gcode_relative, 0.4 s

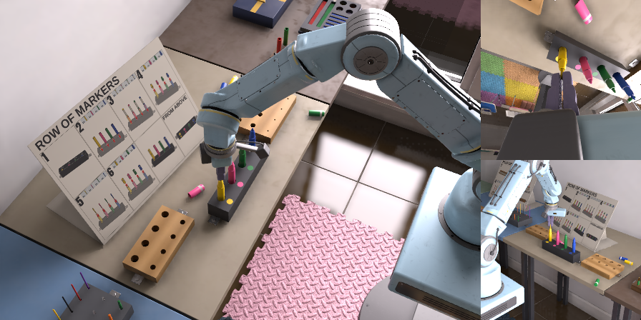R 608 179 147, 0 3 -100, 60 -80 -2, 3. Base. Camera 219 863 1207, 27 -55 -79, -89 -45 0

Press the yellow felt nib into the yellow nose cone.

G91 G1 X0.2 Y-0.1 Z-15.1 A0.0 B0.0 C0.0 S0.0
